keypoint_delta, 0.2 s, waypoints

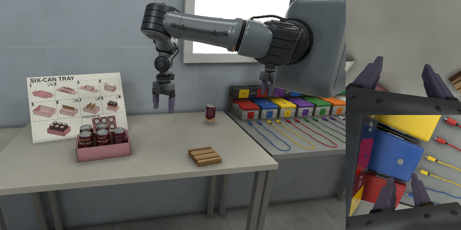R 531 362 1283, 0 100 0, 66 0 -75, 32. L -38 376 1053, 0 100 0, 82 0 -58, 78. Base. Camera 511, 1 36 93, 100 -2 0

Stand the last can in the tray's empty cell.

R500500500 L546499527498500498501500502 B500500500
